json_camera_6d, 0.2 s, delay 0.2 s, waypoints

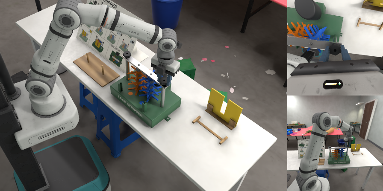R 88 -63 1413, -1 66 75, 84 41 -36, 35. Base. Camera 1252, 1 -66 -75
{"arm": {"position": [0.088, -0.063, 1.413], "rotation": [0.546, -0.627, 0.556, 0.838, 0.414, -0.356], "gripper": 0.035}, "base": [0.000, 0.000, 0.000]}

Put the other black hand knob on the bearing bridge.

{"arm": {"position": [0.088, -0.063, 1.413], "rotation": [0.969, -0.179, 0.168, 0.246, 0.728, -0.640], "gripper": 0.025}, "base": [0.000, 0.000, 0.000]}
